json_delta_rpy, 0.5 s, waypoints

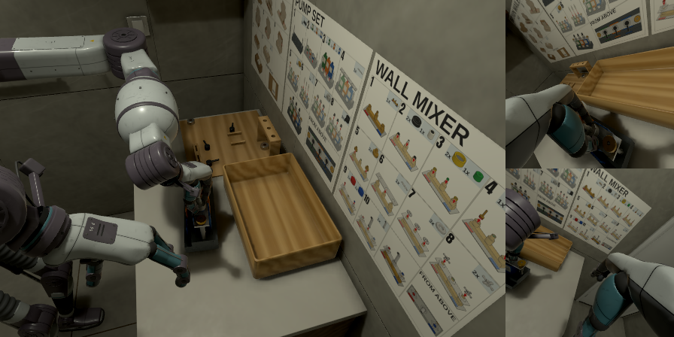R 613 -355 1210, 0 0 -100, 100 0 0, 119, tips 21 -14 152, 30 130 154, 6 130 154. L 698 -52 1034, -1 -2 -100, -50 -86 2, 14, tips 21 -34 153, 23 -83 156, 9 -55 92. Camera 765 -637 1711, 10 72 -69, 99 -11 2

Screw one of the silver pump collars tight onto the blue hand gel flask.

{"right": {"position": {"x": -0.5, "y": 0.5, "z": 0.3}, "rotation": {"roll": 0.1, "pitch": -0.1, "yaw": 0.0}, "thumb": {"thumb_x": -0.1, "thumb_y": 0.2, "thumb_z": 0.1}, "index": {"index_x": 0.0, "index_y": -0.2, "index_z": 0.1}, "middle": {"middle_x": 0.0, "middle_y": -0.1, "middle_z": 0.0}}, "left": {"position": {"x": -1.3, "y": 1.2, "z": 0.6}, "rotation": {"roll": 0.6, "pitch": 0.2, "yaw": -6.0}, "grip": 0.00, "thumb": {"thumb_x": 2.0, "thumb_y": -11.9, "thumb_z": -2.9}, "index": {"index_x": 1.9, "index_y": 13.6, "index_z": -3.8}, "middle": {"middle_x": 0.1, "middle_y": 0.5, "middle_z": -8.1}}}
